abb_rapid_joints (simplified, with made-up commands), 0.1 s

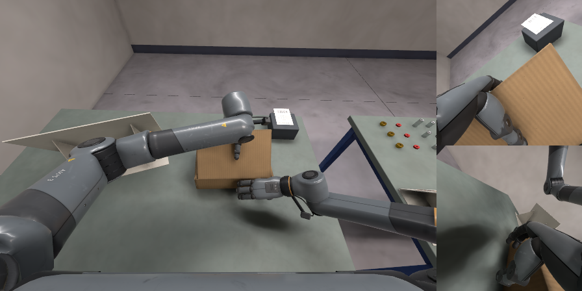R joints 22 75 -74 112 -26 20 39, 383 -119 35, 32 32 -89, -12 95 30, 60, tips 17 9 123, 27 85 125, 6 85 125, -16 85 121. L joints 58 23 -66 95 46 -90 78, 529 -65 130, -35 0 -94, -94 -1 35, 94, tips 17 11 122, 28 -100 125, 6 -100 125, -17 -100 121. Torso joints 691. Base. Head 0 52. Camera 125 -1 659, 61 0 -79, 0 -100 0
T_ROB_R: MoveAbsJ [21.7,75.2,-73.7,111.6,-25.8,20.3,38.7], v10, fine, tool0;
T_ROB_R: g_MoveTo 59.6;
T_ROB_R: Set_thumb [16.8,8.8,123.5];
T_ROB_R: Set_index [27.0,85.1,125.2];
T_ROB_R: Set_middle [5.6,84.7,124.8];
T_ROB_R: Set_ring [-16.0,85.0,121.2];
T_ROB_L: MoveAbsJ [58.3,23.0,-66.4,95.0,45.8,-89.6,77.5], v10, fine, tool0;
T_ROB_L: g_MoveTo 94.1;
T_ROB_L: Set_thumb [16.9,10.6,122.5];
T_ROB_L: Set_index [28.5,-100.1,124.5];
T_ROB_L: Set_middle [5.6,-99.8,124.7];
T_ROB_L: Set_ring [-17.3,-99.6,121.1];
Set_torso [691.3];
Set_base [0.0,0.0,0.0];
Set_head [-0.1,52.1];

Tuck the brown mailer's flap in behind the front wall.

T_ROB_R: MoveAbsJ [21.8,75.3,-73.8,111.6,-25.8,20.4,38.8], v10, fine, tool0;
T_ROB_R: g_MoveTo 59.4;
T_ROB_R: Set_thumb [16.8,9.1,123.5];
T_ROB_R: Set_middle [5.6,85.0,124.0];
T_ROB_R: Set_ring [-16.1,84.8,121.3];
T_ROB_L: MoveAbsJ [57.5,24.7,-69.6,98.6,38.2,-87.3,81.5], v150, fine, tool0;
T_ROB_L: g_MoveTo 81.3;
T_ROB_L: Set_thumb [16.9,5.2,123.9];
T_ROB_L: Set_index [28.6,-98.0,124.9];
T_ROB_L: Set_middle [5.6,-100.0,124.7];
T_ROB_L: Set_ring [-17.1,-99.9,121.0];
